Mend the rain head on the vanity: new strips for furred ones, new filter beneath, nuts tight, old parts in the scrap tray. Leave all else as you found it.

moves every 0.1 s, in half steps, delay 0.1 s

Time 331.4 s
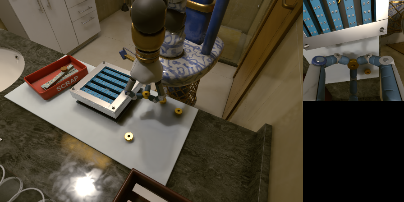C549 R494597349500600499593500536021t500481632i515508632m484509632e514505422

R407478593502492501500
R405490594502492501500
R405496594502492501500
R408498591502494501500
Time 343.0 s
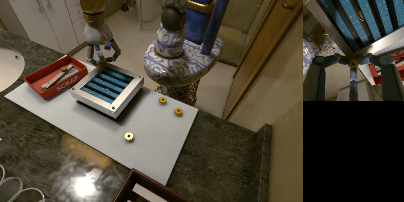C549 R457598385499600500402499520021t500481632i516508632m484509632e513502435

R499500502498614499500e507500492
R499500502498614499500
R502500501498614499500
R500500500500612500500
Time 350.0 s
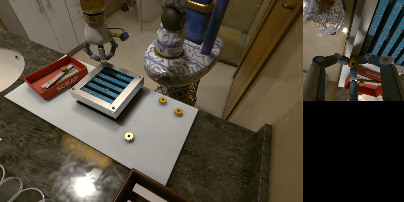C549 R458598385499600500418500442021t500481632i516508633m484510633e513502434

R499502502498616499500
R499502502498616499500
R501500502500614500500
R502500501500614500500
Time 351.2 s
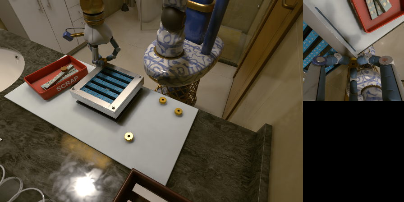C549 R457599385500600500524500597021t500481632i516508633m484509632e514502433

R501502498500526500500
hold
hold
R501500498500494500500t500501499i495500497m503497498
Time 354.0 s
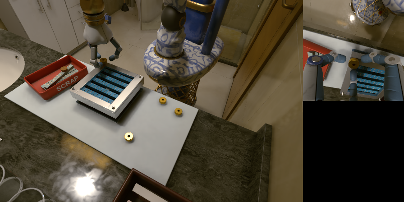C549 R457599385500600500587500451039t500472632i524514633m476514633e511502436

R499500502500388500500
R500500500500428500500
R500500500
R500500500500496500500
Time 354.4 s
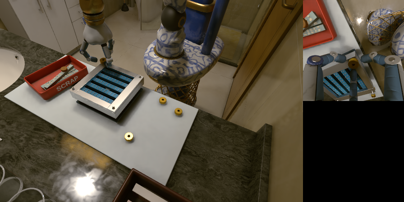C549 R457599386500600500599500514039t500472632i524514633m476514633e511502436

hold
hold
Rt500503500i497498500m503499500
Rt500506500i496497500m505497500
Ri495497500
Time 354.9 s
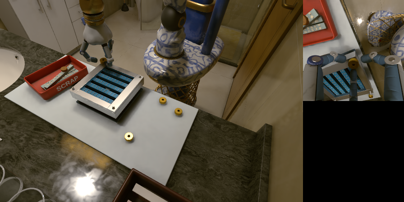C549 R457599386500600500599500514038t500473632i523513633m476514633e511502436

Ri495497500m505497500
Rt500502500i495498500m505497500
Rt500502500i495498500m505497500
Rt500503500i495497499m500500499
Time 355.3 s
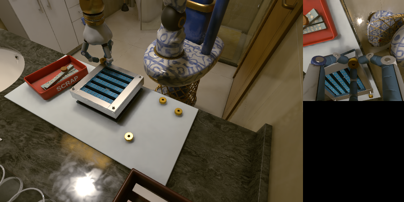C549 R457599386500600500599500514026t500478632i517510633m482510633e511502436

Rt500504500i500500499
Rt500504500i500500499
Rt500500499i498499499m503499499
Rt500501498i494496497m506497497
Rt500500499i495497498m505497498
R500498500500508500500
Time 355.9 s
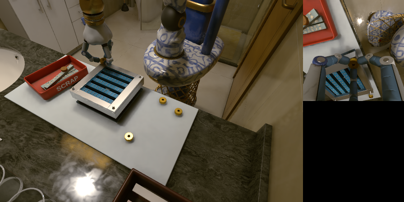C549 R457599386500600500599500514022t500481632i515509633m482510633e511502436

R500498500500546500500
R500500500500586500500
R500500500500608500500
R498500499498612499500t500502499i495498497
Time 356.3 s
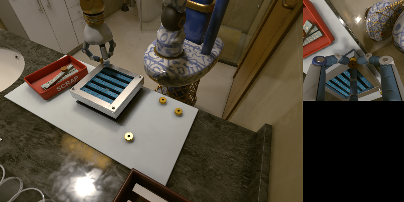C549 R457599386500600500598500482022t500481632i516508633m483510633e511502436

R498498499498612499500i494498497m504497498
R498498499498612499500
R498500499500612500500m504496497
R498500499500614500500
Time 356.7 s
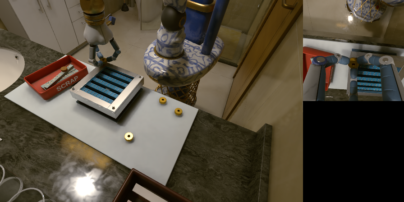C549 R458599385500600500545500411021t500481632i516508633m483510633e512502436

R498500499498614499500
R498498501498614499500
R498498501498612499500
R498500501498612499500
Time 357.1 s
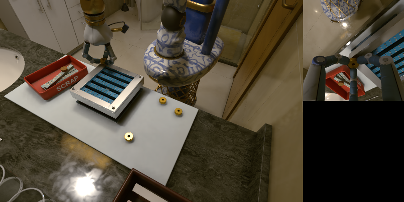C549 R458599385500600500474500404021t500481632i516508633m483510632e512502435

R498500501498614499500
R498498501500614500500i493499496m503497498
R499498502500612500500
R499500502498612499500
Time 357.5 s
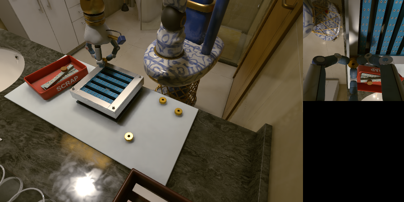C549 R457599385500600500411500454021t500481632i516508633m484510632e512502435

R499500502498614499500
R499498502498614499500
R499498502498612499500
R499500502498612499500e508500494
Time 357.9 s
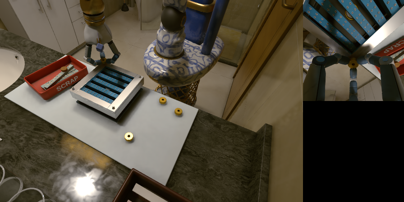C549 R457599385500600500406500534021t500481632i515508633m483509632e513502434

R502500501500612500500
R502498501500614500500
R502500501498614499500i494498497
R502500501498612499500
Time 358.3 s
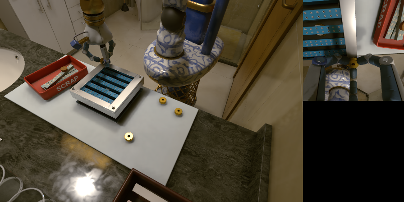C549 R457599385500600500472500596021t500481632i515509632m483509632e514502433

R502498501500612500500
R501500498500606500500
R501500498500568500500
hold
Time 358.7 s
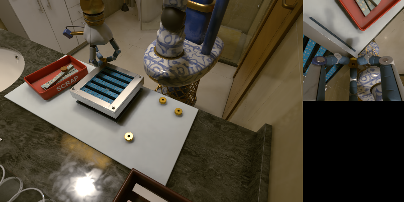C549 R457599385500600500547500589021t500481632i515509632m483509632e514502433

hold
hold
R501500498500494500500t500501499i497499498m502499499
R501500498500484500500t500501500i499500500m501500500
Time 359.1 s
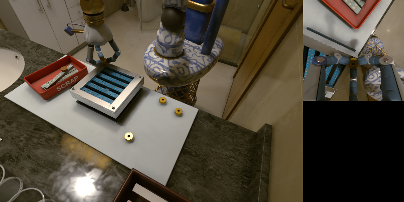C549 R457599385500600500551500586021t500481632i515509633m483509632e514502433

R501498498500448500500t500499500i501500500m499500500
R500498500500410500500t500498500i501500500m498501500
R500500500500390500500t500497500i502500500m498501500
R500500500502386501500t500497500i502501499m498502500
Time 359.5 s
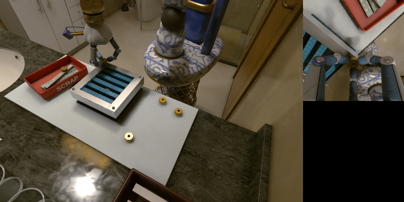C549 R457599385500600500517500599024t500480632i517510633m482510633e514502433

R500500500502386501500t500494500i507504499m495503500
R500500500500388500500
R499500502500388500500t500496500m497502500
R499500502502388501500
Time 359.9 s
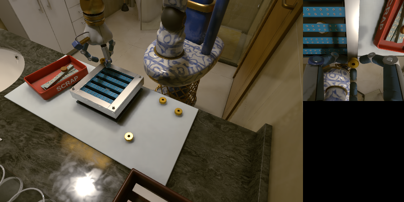C549 R457599385500600500438500579035t500474632i522513632m478512633e513502433

R500500500502388501500
R500500500500388500500
R500498500500388500500
R500498500502388501500
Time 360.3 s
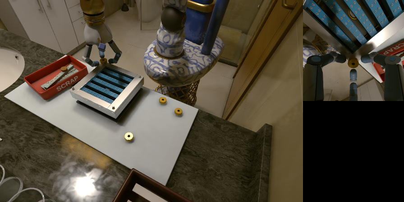C549 R457599385500600500400500508039t500472632i524514632m477513633e513502434

R500500500502388501500
R500500500500388500500
R500500500500388500500
R500500500502388501500
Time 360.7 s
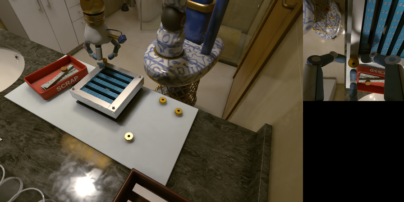C549 R457599385500600500434499425039t500472632i524514632m477513633e513502435

R500500500502386501500
R499500502502388501500
R500500500502388501500
R500500500502388501500
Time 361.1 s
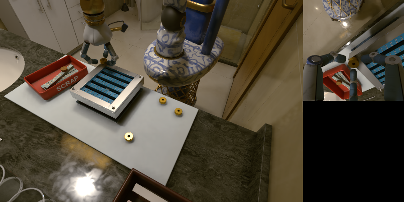C549 R457599385500600500500500400039t500472632i524514632m477513633e512502435

R500498500500388500500
R499498502500388500500
R500500500502388501500
R500500500502388501500
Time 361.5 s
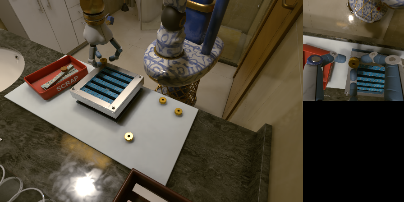C549 R457599385500600500574500432039t500472632i524514632m477513633e512502436

R500500500500386500500
R499500502500394500500
R500500500500434500500
R500500500500476500500
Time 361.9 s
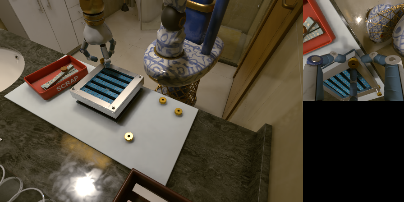C549 R457599386500600500600500507039t500472632i524514632m477513633e511502436

hold
hold
Rt500504500i498499500m503499499
Rt500506500i496498500m505497499
Ri496498500m505497500
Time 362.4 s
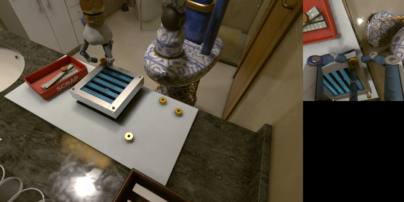C549 R457599386500600500598500518038t500473632i524514632m477513633e511502436

Rt500503500i496498500m504498500
Rt500502500i496497500m504498500
Rt500502500i496497500m504498500
Rt500503500i496497500m499500500
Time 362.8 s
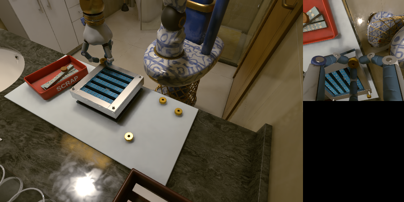C549 R457599385500600500598500517027t500479632i519511632m482510633e511502436

Rt500503500i496498500m499500499
Rt500504500i500501500
Rt500501499i497498498m505498498
Rt500503497i493495495m510495495
Rt500507495i488492492m514492492
R500498500500508500500t500505497i492495495m509495495
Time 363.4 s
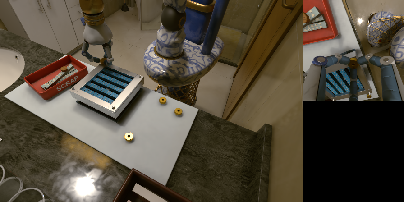C549 R457599385500600500598500517021t500482632i515509632m484509632e511502436

R498498499500546500500
R498500499500588500500
R500500500500608500500i491496494
R500500500500614500500t500505496i489496493m509493494
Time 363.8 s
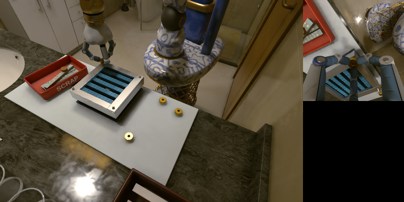C549 R457599385500600500597500475020t500482632i516508632m484510632e512502436

R498500499498614499500t500506496i488495492m510493493
R498500499498614499500t500507496m511492493
R498500499500614500500
R498500501500614500500i487495492
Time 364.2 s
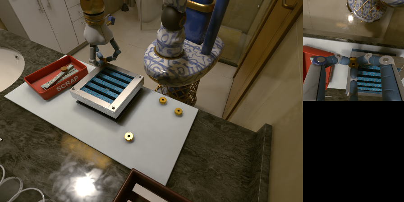C549 R458599385500600500555500417020t500482631i516508632m485510632e512502435

R498500501498614499500
R498500501498614499500
R498500501500614500500
R498500501500614500500
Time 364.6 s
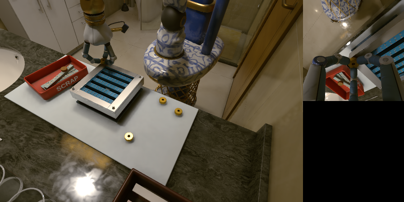C549 R458599385500600500465500406020t500482631i516508632m485510632e512502435

R498500501498614499500
R498500501498614499500
R498500501500614500500
R498500501500614500500
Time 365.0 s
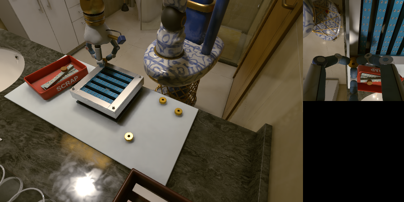C549 R458599385500600500411500454020t500482632i516508632m485510632e513502434

R499500502498614501500
R499500502498614501500
R499500502498614499500
R500500500500614500500
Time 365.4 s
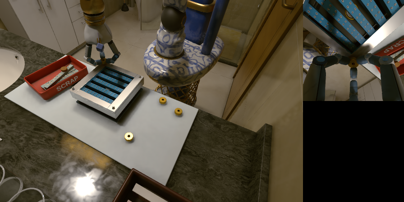C549 R457599385499600500406499535020t500482632i516508632m485509632e513502434

R500500500500614500500
R500500500498614499500i486496491m510492493
R500500500498614501500
R500500500499614502500
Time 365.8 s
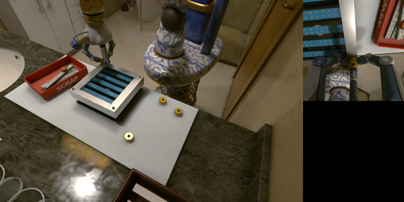C549 R457599385500600500473500596020t500482632i515508632m484509632e513502433

R500500500500614500500
R500500500498606499500
R500500500500568500500
R501498498500526500500
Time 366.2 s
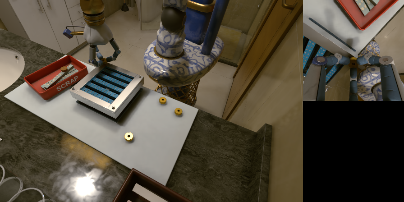C549 R457599385500600500548500588020t500482632i515508632m484509632e514502433

Rt500506496i488497492m508493494
Rt500505497i490498493m507494495
Rt500504497i492498495m506495496
R500500500500494500500t500501499i497499498m502498499
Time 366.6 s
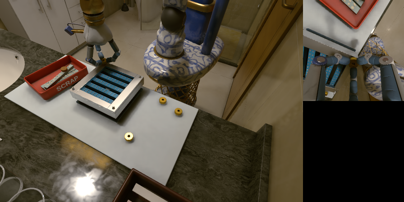C549 R457599385500600500553500585020t500482632i515508632m484509632e514502433

R500500500500484500500t500499500i501500500m499500500
R501500498500448500500t500499500m499501500
R501500498502412501500t500498500i502500500m499501500
R500500500502396501500t500497500i502500500m498502500
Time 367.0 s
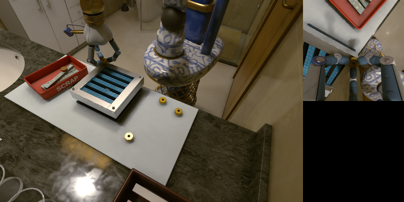C549 R457599385500600500537500593023t500481632i516510632m483509633e514502433

R500500500500392500500t500494500i505502500m495503500
R500500500500392500500t500493501i507504500m494504500
R499500502500392500500
R499500502502392501500i503502500
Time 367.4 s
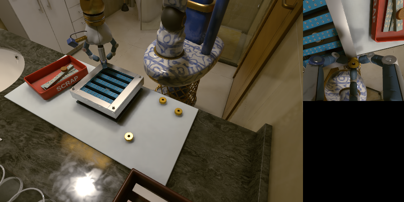C549 R457599385500600500461500592033t500475632i521511632m479512633e513502434

R500498500502398501500i501501500m499500500
R500498500500436500500
R500500500500476500500
hold
